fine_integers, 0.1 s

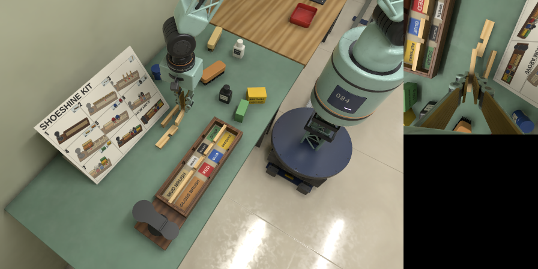R 575 -521 909, 0 -1 -100, 17 -99 1, 11. Camera 1062 -119 1814, -40 -27 -88, -55 83 0
57532,-52122,90944,31253,2608,8,1083

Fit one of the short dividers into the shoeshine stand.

60596,-49490,93144,30721,6684,-47,0
